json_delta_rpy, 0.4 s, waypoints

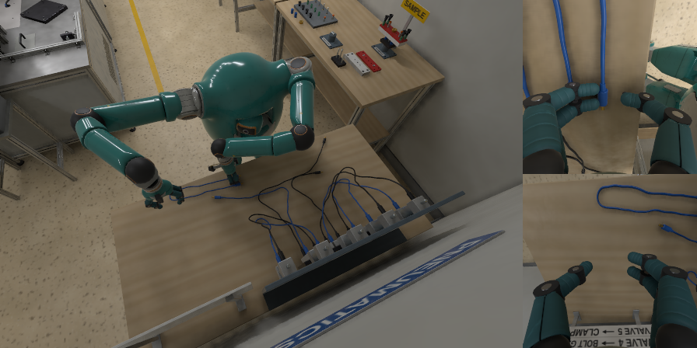R 345 -421 176, 1 0 -100, 0 100 0, 50, tips 0 -34 146, 12 33 147, -12 33 147. L 244 -151 8, 2 13 -99, -99 15 0, 26, tips 0 22 129, 12 -21 131, -12 -21 131. Base. Camera 750 -252 974, -42 20 -88, 40 92 2

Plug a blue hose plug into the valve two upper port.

{"right": {"position": {"x": -0.3, "y": -0.2, "z": 0.5}, "rotation": {"roll": 0.2, "pitch": 0.4, "yaw": 0.0}, "grip": 0.40, "thumb": {"thumb_x": 0.0, "thumb_y": -0.3, "thumb_z": 0.0}, "index": {"index_x": 0.0, "index_y": 0.4, "index_z": 0.1}, "middle": {"middle_x": 0.0, "middle_y": 0.4, "middle_z": 0.1}}, "left": {"position": {"x": -8.1, "y": 1.4, "z": -2.0}, "rotation": {"roll": 0.0, "pitch": 0.0, "yaw": -0.6}, "thumb": {"thumb_x": 0.0, "thumb_y": 0.1, "thumb_z": 0.5}, "index": {"index_x": 0.0, "index_y": -0.7, "index_z": 0.2}, "middle": {"middle_x": 0.0, "middle_y": 0.2, "middle_z": -0.2}}, "base": {"forward": 0.4, "left": 0.0, "turn_left": 0.0}}
